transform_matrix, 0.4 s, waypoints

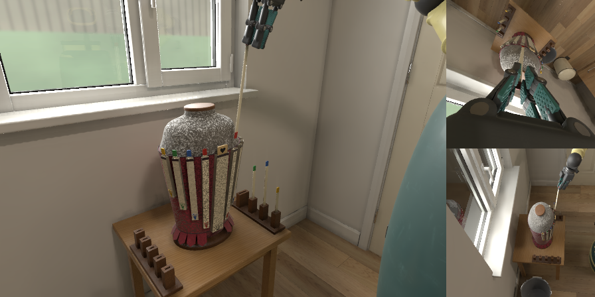R 602 -11 647, 30 12 -95, -32 95 2, 11. Base. Camera 57 496 627, 75 -56 -35, -60 -80 0
matrix: -0.899 -0.320 0.299 0.602 -0.298 0.947 0.120 -0.011 -0.322 0.019 -0.947 0.647; gripper: 0.011
base: 0.000 0.000 0.000

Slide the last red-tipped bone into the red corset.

matrix: -0.899 -0.312 0.307 0.616 -0.291 0.950 0.113 -0.006 -0.326 0.012 -0.945 0.499; gripper: 0.000
